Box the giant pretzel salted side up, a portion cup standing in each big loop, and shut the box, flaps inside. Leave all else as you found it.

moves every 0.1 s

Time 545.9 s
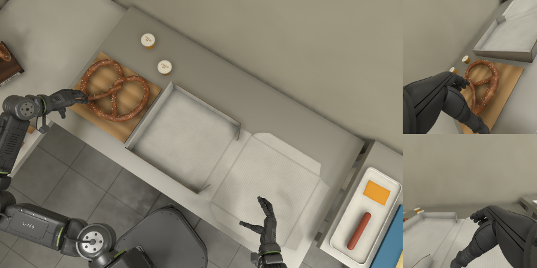C578 R543752237443562554562489578081t513490603i518589604m503590605r489590602l476588586e553772133 L390758326500600500421500439081t513510603i518411604m503411605r489410602l476412586e354718242

R500499499 L500499499
R500498499 L500497499
R500494499e500494500 L500493499e500494500
R500487498e500488500 L500487498e500488500
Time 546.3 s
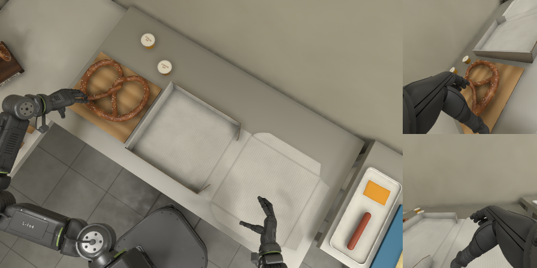C578 R543751237443562554562489578081t513490603i518589604m503590605r489590602l476588586e553772133 L390757326500600500421500439081t513510603i518411604m503411605r489410602l476412586e354718242

R500480498e500481500 L500480498e500481500
R500474498e501476501 L500474498e500476500
R500470499e502473502 L500469498e500474500
R500470499e501473501 L500470499e500474500
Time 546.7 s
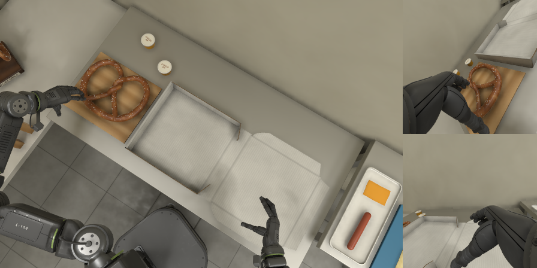C578 R543743237443562554562489578081t513490603i518589604m503590605r489590602l476588586e553764133 L390748326500600500421500439081t513510603i518411604m503411605r489410602l476412586e354711242

R499471499e500473501 L500471499e500473500
R499472498e500473500 L500472499e500473500
R500472498e500473500 L499472499e500473500
R500472498e500473500 L499472498e500473500
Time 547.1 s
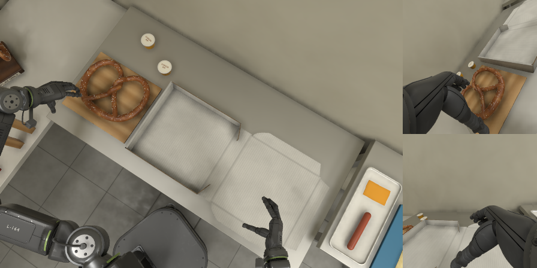C578 R543733237443562554562489578081t513490603i518589604m503590605r489590602l476588586e553755133 L389739326500600500421500439081t513510603i518411604m503411605r489410602l476412586e354701242

R500472499e500473500 L500471498e500473500
R500472499e500473500 L500471499e500473500
R500473499e500473500 L500472499e500473500
R500473498e500473500 L500472499e500473500
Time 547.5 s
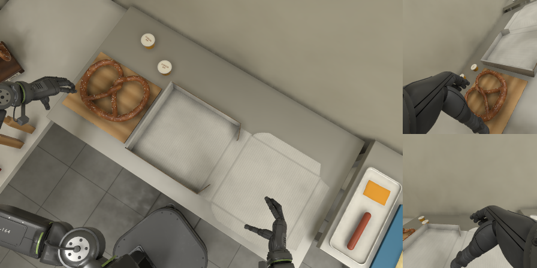C578 R543725237443562554562489578081t513490603i518589604m503590605r489590602l476588586e554745134 L390730326500600500421500439081t513510603i518411604m503411605r489410602l476412586e354692242

R500473498e500474500 L500473498e500473500
R500474498e500475500 L500474498e500474500
R500474498e500475500 L500474498e500475500
R499475499e500475500 L500475499e500475500
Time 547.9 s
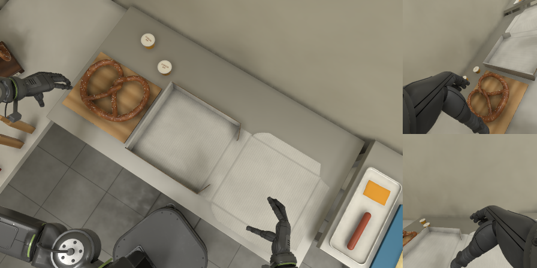C578 R543715237443562554562489578081t513490603i518589604m503590605r489590602l476588586e554737133 L390720326500600500421500439081t513510603i518411604m503411605r489410602l476412586e354683242

R499475499e500475500 L500474499e500475500
R500476499e499475500 L500475499e500476500
R500479498e498476498 L500478498e500476500
R500484498e497482498 L500484498e500480500
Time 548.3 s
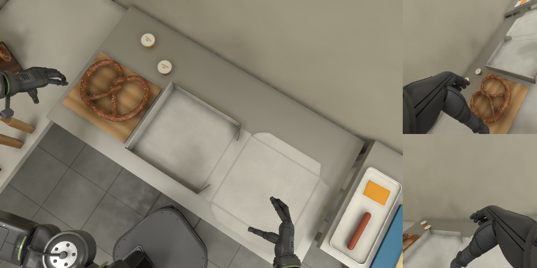C578 R543707237443562554562489578081t513490603i518589604m503590605r489590602l476588586e553728133 L390713326500600500421500439081t513510603i518411604m503411605r489410602l476412586e354675242

Re498489498 L499491498
hold
hold
hold
hold
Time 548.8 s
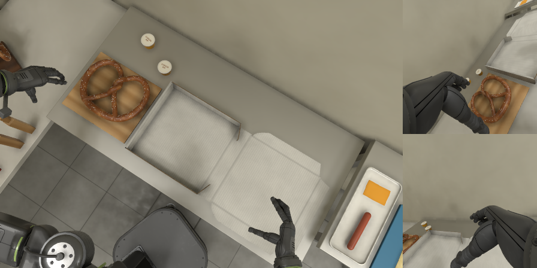C578 R543706237443562554562489578081t513490603i518589604m503590605r489590602l476588586e553726133 L389712326500600500421500439081t513510603i518411604m503411605r489410602l476412586e354672242

B498506495
B495516485
B491528474
B488538466
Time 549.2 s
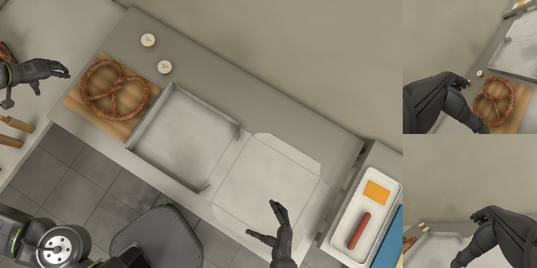C578 R540706236446562558567489574081t513490603i518589604m503590605r489590602l476588586e546726132 L392711333500600500417500444081t513510603i518411604m503411605r489410602l476412586e352672250

B486546459
B485551454
B485555451
B485555451
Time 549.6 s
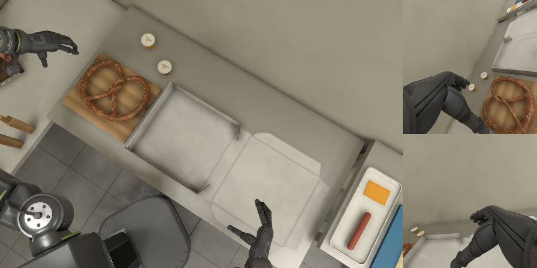C578 R530706237454562564575489565081t513490603i518589604m503590605r489590602l476588586e522726133 L396711352500600500411500454081t513510603i518411604m503411605r489410602l476412586e346672276

B485552453
B486547457
B488541463
B491532471
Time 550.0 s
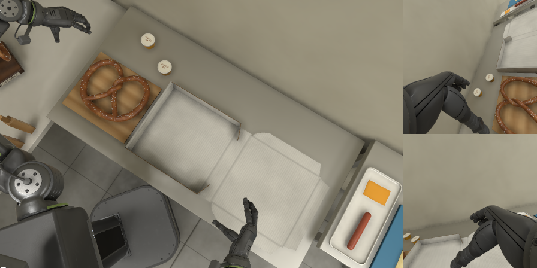C578 R521706239463562569583489555081t513490603i518589604m503590605r489590602l476588586e499726136 L403712371500600499406500466081t513510603i518411604m503411605r489410602l476412586e344672302

B494521481
B497509492
hold
hold
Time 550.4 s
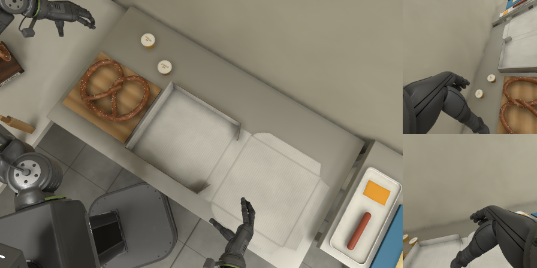C578 R520706240465562570585489552081t513490603i518589604m503590605r489590602l476588586e493726137 L406712376500600500405500470081t513510603i518411604m503411605r489410602l476412586e344672308

hold
hold
L498501502
hold
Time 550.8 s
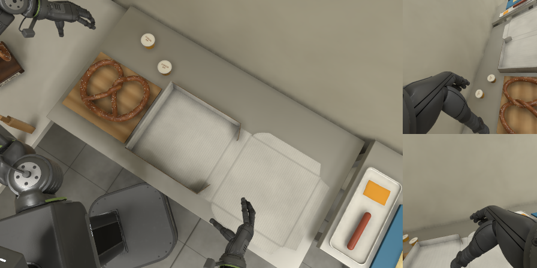C578 R520706240465562570585489552081t513490603i518589604m503590605r489590602l476588586e494726138 L406712376500600499405500470081t513510603i518411604m503411605r489410602l476412586e344672308

hold
hold
hold
hold
